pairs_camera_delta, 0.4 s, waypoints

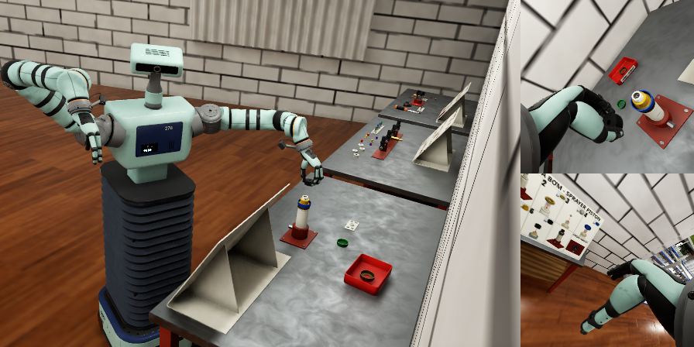R -472 -57 1246, -10 91 41, 57 39 -72, 81, tips 13 -10 103, 18 89 104, 3 90 105. L 178 29 1588, -10 91 40, -79 -32 53, 24, tips 13 -17 105, 19 -53 105, 3 -55 106. Base. Camera 850, 10 -91 -40

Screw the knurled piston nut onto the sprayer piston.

R: position x=-1 y=+1 z=-1 rotation rx=+0.1 ry=+0.0 rz=+0.0 | L: position x=-16 y=+2 z=-64 rotation rx=+0.6 ry=-4.6 rz=-2.2 grip=-15 thumb thumb_x=+2 thumb_y=-19 thumb_z=-5 index index_x=-1 index_y=+11 index_z=-4 middle middle_x=+1 middle_y=+7 middle_z=-3 | base forward=+0 left=+0 turn_left=+0.0
